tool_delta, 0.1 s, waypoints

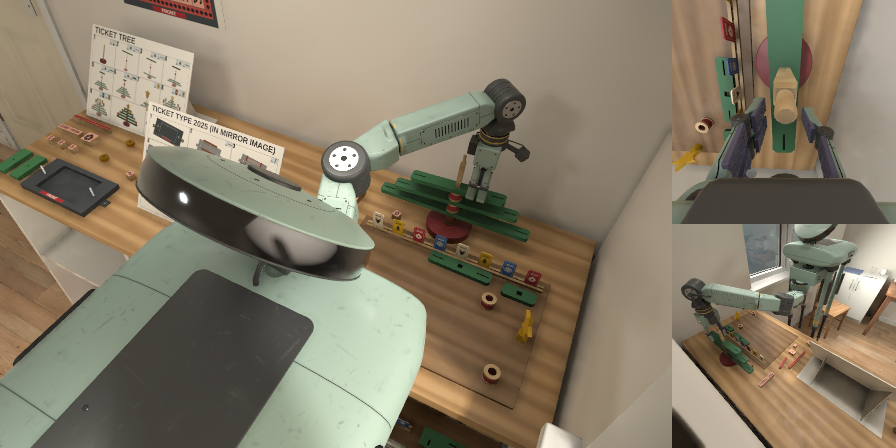R 349 820 895, 0 100 0, 41 0 91, 46. Base. Camera 986, 0 73 69, 100 0 0

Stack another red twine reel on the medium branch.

R488472482496507513500 B500500500
